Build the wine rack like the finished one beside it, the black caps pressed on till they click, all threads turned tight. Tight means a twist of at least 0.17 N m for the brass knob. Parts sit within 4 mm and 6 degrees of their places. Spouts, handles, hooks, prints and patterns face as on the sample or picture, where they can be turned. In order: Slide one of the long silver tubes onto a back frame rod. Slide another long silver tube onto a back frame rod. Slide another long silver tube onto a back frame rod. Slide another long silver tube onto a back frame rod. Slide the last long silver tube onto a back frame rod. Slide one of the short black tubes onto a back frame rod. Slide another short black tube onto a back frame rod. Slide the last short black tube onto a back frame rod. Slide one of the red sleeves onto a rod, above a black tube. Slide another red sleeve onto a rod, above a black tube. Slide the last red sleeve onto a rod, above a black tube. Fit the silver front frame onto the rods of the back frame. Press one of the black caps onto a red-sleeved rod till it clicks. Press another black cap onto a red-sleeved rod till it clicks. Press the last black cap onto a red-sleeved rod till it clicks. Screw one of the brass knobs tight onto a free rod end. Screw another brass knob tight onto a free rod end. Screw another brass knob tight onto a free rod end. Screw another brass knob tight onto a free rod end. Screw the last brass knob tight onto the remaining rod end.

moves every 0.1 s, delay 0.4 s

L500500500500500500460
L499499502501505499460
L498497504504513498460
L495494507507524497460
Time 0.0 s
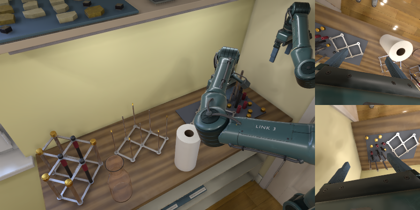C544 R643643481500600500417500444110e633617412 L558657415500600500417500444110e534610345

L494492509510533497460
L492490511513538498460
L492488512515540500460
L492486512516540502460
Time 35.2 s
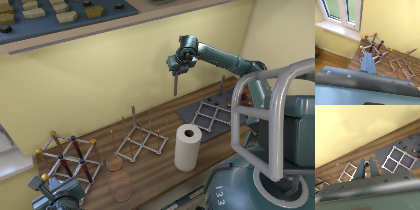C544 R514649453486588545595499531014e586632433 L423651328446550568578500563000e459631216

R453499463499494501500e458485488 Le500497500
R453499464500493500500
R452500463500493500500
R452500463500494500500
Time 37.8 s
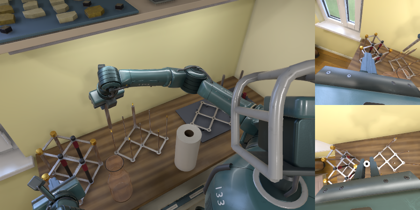C544 R447649406473588539582500557014e529621409 L423651328446550568578500563000e459631216

R500503500
hold
hold
R500508500
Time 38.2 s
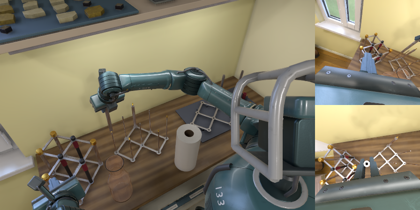C544 R447655406474588540582499557014e529624410 L423651328446550568578500563000e459631216

R500518500
R500531500
R500538500
R500542500
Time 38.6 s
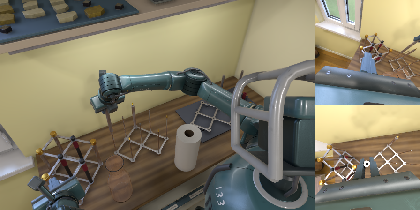C544 R447656406473588540582499557014e529625410 L423651328446550568578500563000e459631216

R500543500
R500542500
R501542500
R500538500
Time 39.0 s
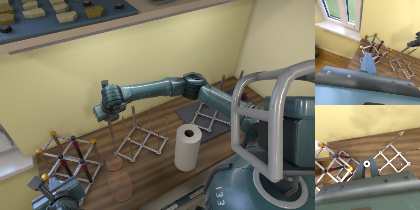C544 R447671406474588540582499557014e530632411 L423651328446550568578500562000e459631216

R500533500
R500523499
R501514499
R500506500
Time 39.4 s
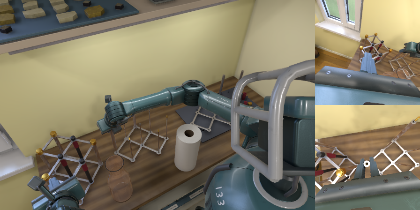C544 R448688406474588540583499556014e531640411 L423651328446550568578500563000e459631216

hold
hold
R500500500500499500515
hold
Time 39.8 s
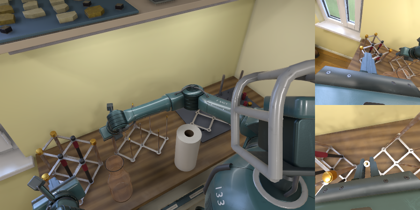C544 R448695406474588540582499557014e531644411 L423651328446550568578500563000e459631216

R500500500500500500500
hold
hold
hold
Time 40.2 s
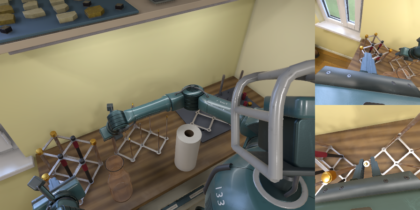C544 R448695406473588539582499557028e532644411 L423651328446550568578500563000e459631216

hold
hold
hold
R500487500
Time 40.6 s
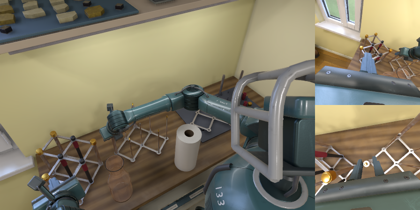C544 R448695406473588540582499557029e531644411 L423651328446550568578500563000e459631216

R501472500
R502456502
R507452505500501500500
R521467516500503500500
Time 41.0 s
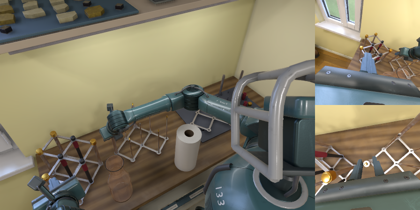C544 R448694406473588539582499557029e531643411 L423651328446550568578500563000e459631216

R537488526500504500500
R546500534500505499500
R547501534500506499500
R547501533500506500500
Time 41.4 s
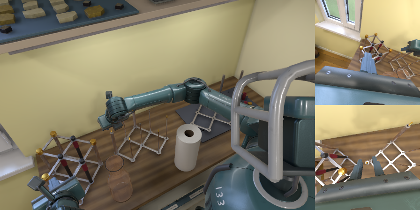C544 R451677408474588540583500556029e534635415 L423651327446550568578500562000e459631216

R546500533500506500500e546499522
R547500534500506500500e547495519
R546500533500506499500
R547501533499505499500
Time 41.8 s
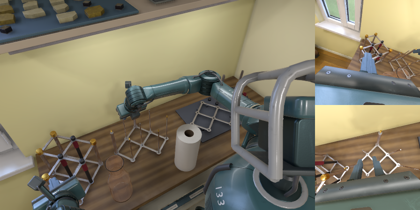C544 R471677421477588542587499549029e552636426 L423651327446550568578500562000e459631216

R546500534500505500500
R547501534500506500500
R546502533500506500500
R547503533500506499500
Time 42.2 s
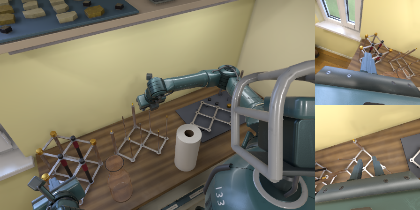C544 R491677434480588543591499542029e572635432 L423651327446550568578500562000e459631216

R547502534500505499500
R547502533500505500500
R546502533500506500500
R547502533500506500500
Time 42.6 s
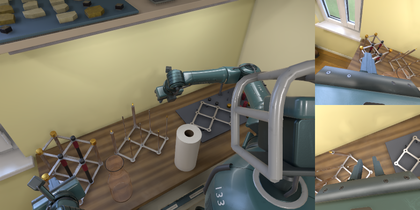C544 R511677447484588545594500534029e593634433 L423651328446550568578500562000e459631216

R547502534500505500500
R547502534500505500500
R547502533500506500500
R546502532500506500500
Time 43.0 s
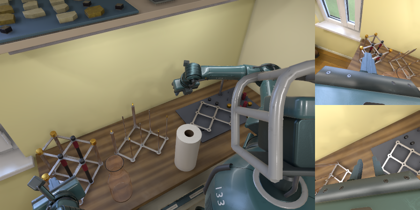C544 R531678460488588546596500527029e612632428 L423651328446550568578500562000e459631216

R546502533500506499500
R547503533500505499500
R547502533500505500500
R547502533500506500500e516497489
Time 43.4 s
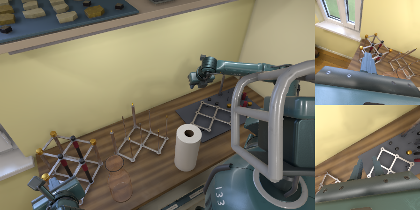C544 R551679473491588546598500519029e625629421 L423651328446550568578500562000e459631216

R547502533500506500500e511500492
R546502533501505500500e510499492
R547502532501505500500e507501495
R547502532500506500500e504502497
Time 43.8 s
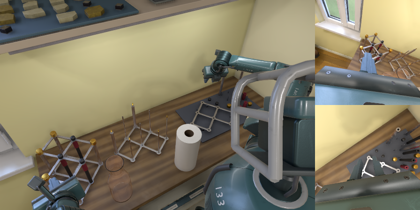C544 R571680486495588546599500512029e633627416 L423651327446550568578500562000e459631216

R547502533500506500500e500502500
R547502533500506500500e497500502
R546502532500506499500
R546503532500506499500
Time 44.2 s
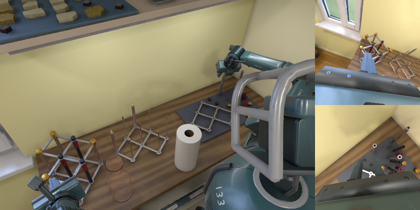C544 R590681499498588547600500504029e636627413 L423651328446550568578500562000e459631216

R544505531501505500500
R537507525501504500500
R526508518500503500500
R513506509
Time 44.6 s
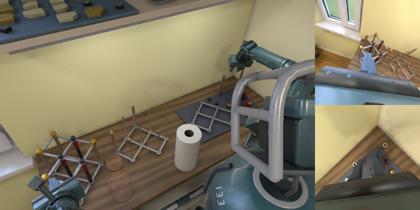C544 R610682512502589546600500495029e633627416 L423651327446550568578500562000e459631216

hold
hold
hold
hold
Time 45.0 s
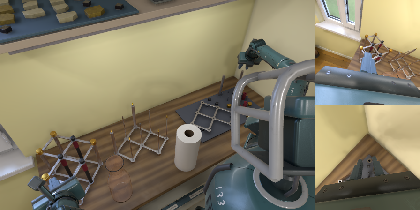C544 R622684519504589546600500491029e628629420 L423651328446550568578500563000e459631216

hold
R499501501
hold
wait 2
R501506500
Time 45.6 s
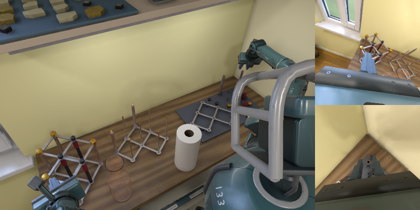C544 R622684519504588547600500491029e628629420 L423651328446550568578500563000e459631216

R501513500
R501520501501500499500
R500522500
R500519500
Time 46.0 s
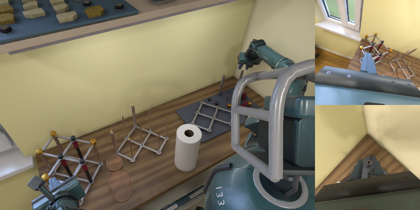C544 R622685519504588547600500491029e628629420 L423651327446550568578500562000e459631216

R500513500
R500507500
hold
hold
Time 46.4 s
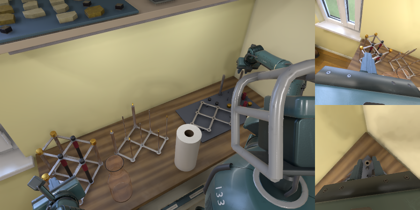C544 R622694519505588547600499491029e627630421 L423651328446550568578500562000e459631216

hold
R500500500500500500478
hold
hold
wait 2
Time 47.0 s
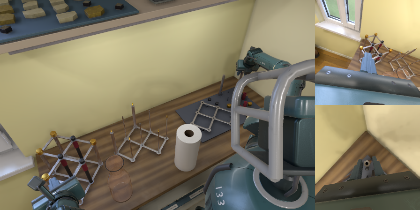C544 R622695519505588547600499491028e626630421 L423651328446550568578500563000e459631216

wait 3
R501486500
R500470500
R497455498
R492450495
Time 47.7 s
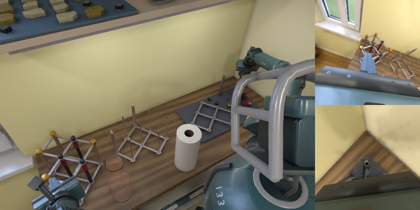C544 R622695519505588547600499491014e626630421 L423651328446550568578500563000e459631216

R478460486500498500500e514499491
R462475477500495500500e514500490
R452487471500494500500
R450491469500494500500
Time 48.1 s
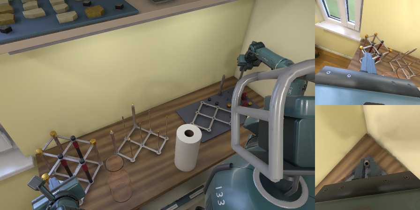C544 R621682519505588547600499491014e629628419 L423651328446550568578500563000e459631216

R449492468500494501500
R450492468499494501500
R450492468499494500500
R450493467500494500500
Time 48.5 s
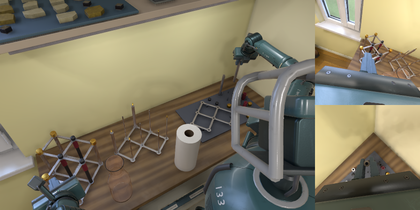C544 R606672510502588548600499497014e634627415 L423651328446550568578500563000e459631216

R451492467500494501500
R452492466499494501500
R452492466499494500500
R452492465500494500500
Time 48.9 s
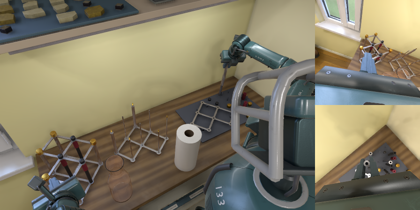C544 R585669497498588548600499506014e634627415 L423651328446550568578500563000e459631216

R453492464500494500500
R454492464500494500500
R455492464500494500500
R455492463499494500500
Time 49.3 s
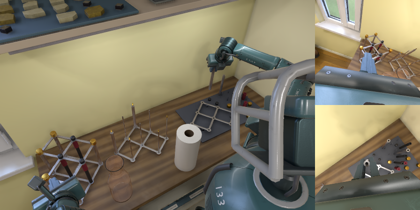C544 R564665484494588547599499514014e629627419 L423651328446550568578500563000e459631216

R455491462499494501500
R456492461500494500500
R457492460500494500500e463500512 Le499500500
R457492460500494500500
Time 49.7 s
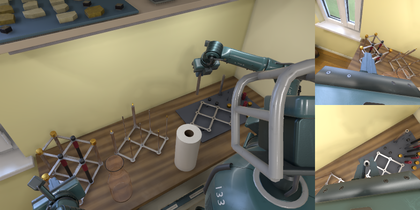C544 R547662472491588547598499521014e622629423 L423651328446550568578500563000e459631216

R458491459500494501500
R458492458500494500500
R459491458500494500500e452497504 Le499500500
R459492458499494500500e453496501
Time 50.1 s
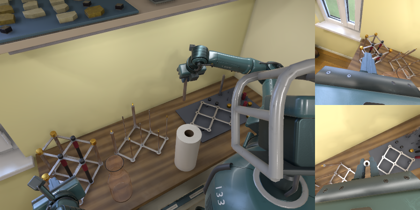C544 R528659456487588546596499530014e608630430 L423651328446550568578500563000e459631216

R460492457499494500500e450495497
R460492457500494500500e452489494
R461492456500494500500e456478491
R461491456500494501500e457474487
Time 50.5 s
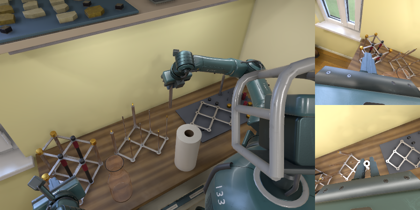C544 R508655438482588545592499539014e584629433 L423651328446550568578500563000e459631216

R462491455500494501500e457474483
R462493456500493500500e457480480
R462492456500493500500e457485477
R464493457500494500500e461481474
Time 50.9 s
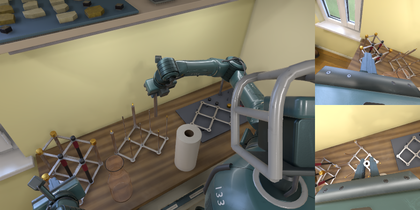C544 R491652420479588543589499546014e564622430 L423651328446550568578500563000e459631216

R472499466500496501500e472485479
R482504478500497501500e482493486
R491505490
hold
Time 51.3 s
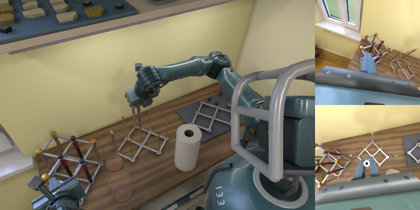C544 R475649403475588541584499554014e546614421 L423651328446550568578500563000e459631216

hold
hold
hold
hold
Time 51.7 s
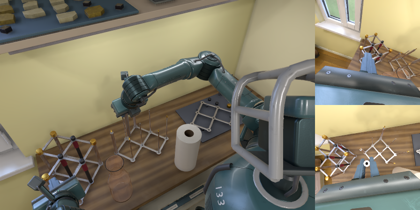C544 R468650395473588540582500557014e541612417 L423651328446550568578500562000e459631216

R501499500
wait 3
R500505500
R500510500
R500514500
R500513500
R500509500
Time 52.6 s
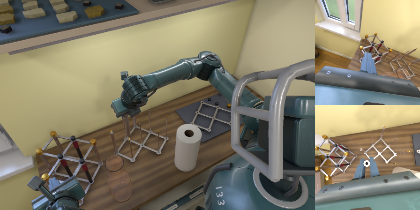C544 R468649395473588540582500557014e541612418 L423651328446550568578500563000e459631216

hold
hold
hold
R500508500
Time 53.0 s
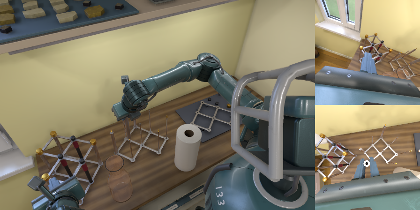C544 R468655395473588540582500557014e541615418 L423651328446550568578500563000e459631216

R500518500
R500530500
R500538500
R500543500
R500543500
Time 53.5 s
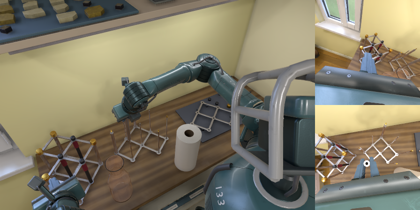C544 R468656395473588540582500557014e541615418 L423651327446550568578500563000e459631216

R500542500
R501542500
R501539500
R500533500
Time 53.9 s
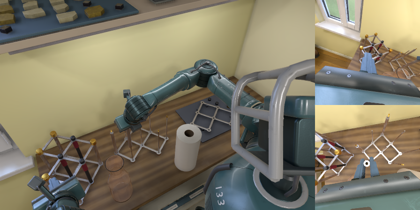C544 R468673395473588540582500557014e541625420 L423651328446550568578500563000e459631216

R500523500e499508499
R500514500
R500506500
hold
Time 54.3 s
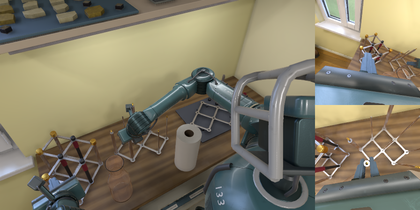C544 R468690395473588540582499557014e540633419 L423651328446550568578500563000e459631216

hold
R500500500500500499515
hold
hold
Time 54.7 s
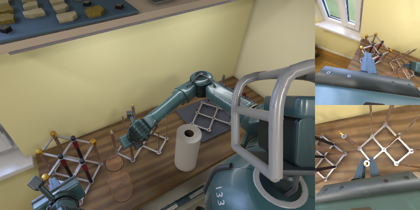C544 R468695395473588540582499557014e540634419 L423651327446550568578500563000e459631216

hold
hold
hold
R500486500
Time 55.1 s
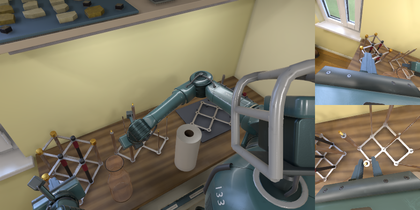C544 R468695395474588540582499557029e540634419 L423651328446550568578500563000e459631216

R500470500
R503456503
R509455508
R522469522499500500500
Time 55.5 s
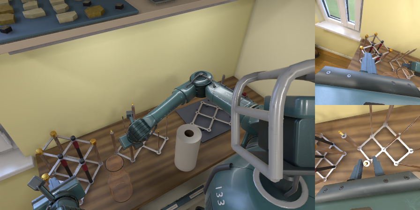C544 R468695395474588540582499557029e540633419 L423651328446550568578500563000e459631216

R535488534499500499500
R542499542499500499500e553498526
R542501543499500499500e556498522
R542501542499500499500
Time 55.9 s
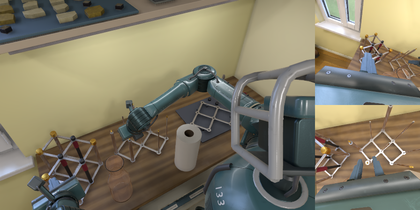C544 R470678397473588540582499557029e546626423 L423651328446550568578500562000e459631216

R542501542499500499500
R542500543499500499500
R542501543499500498500
R542501542499500498500
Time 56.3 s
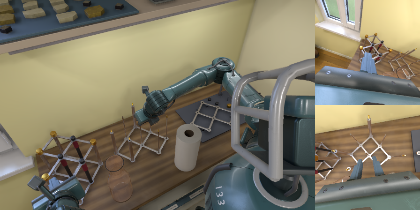C544 R488677413474589538582499557029e569626432 L423651328446550568578500562000e459631216

R542502542
R543502542499501499500
R543503542499501499500
R542503542499500499500
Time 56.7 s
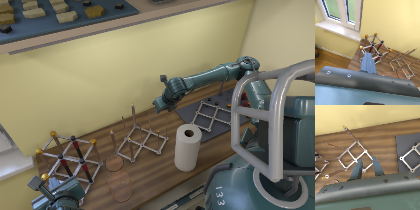C544 R506677430476590536582499557029e593628433 L423651328446550568578500562000e459631216

R542503542499500499500
R543502543499500499500
R543503542499500498500
R542503542499500498500
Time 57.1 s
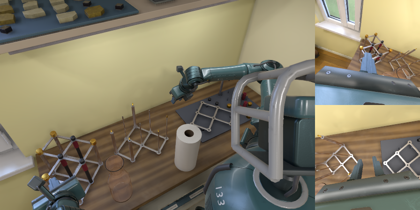C544 R524678447477591535582500557029e614630427 L423651328446550568578500562000e459631216

R542503542499500499500
R543503542499500499500
R543503542499500499500
R542502541499500499500
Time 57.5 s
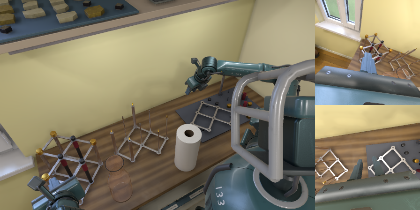C544 R543679463478592533582499557029e626630421 L423651328446550568578500562000e459631216

R542502541499500499500
R542503541499500498500
R542503542
R542504542499500499500
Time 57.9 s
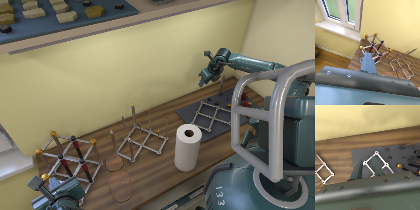C544 R561680480479593531582500557029e631630417 L423651328446550568578500562000e459631216

R541505540499500499500
R534506533
R524505523500500499500
R512503512
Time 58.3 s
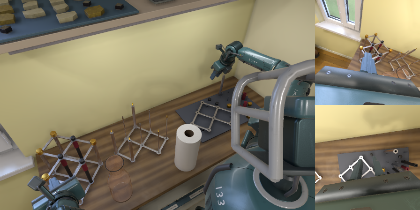C544 R579681497480594529582500557029e630630419 L423651328446550568578500562000e459631216

R504502504
R500501501
hold
hold
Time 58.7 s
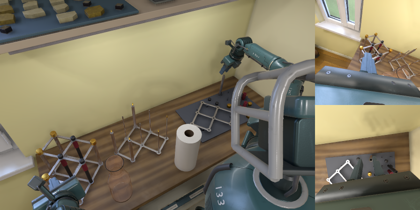C544 R592683508480594528582500557029e624630422 L423651328446550568578500563000e459631216

hold
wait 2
R499501499
hold
hold
